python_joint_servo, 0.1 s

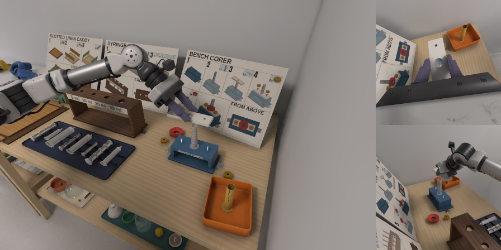R joints -29 84 75 95 70 62 33, 742 -322 195, -6 -76 -65, -100 7 0, 41. Torso joints 660. Base. Camera 272 -501 529, 74 29 -60, 36 -93 -1
arm.servo_j([-0.508, 1.462, 1.314, 1.650, 1.216, 1.089, 0.577])
arm.gripper.move(0.041)
torso.move(0.660)
base.move(0.000, 0.000, 0.000)

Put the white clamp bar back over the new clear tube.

arm.servo_j([-0.483, 1.448, 1.334, 1.624, 1.240, 1.064, 0.587])
arm.gripper.move(0.031)
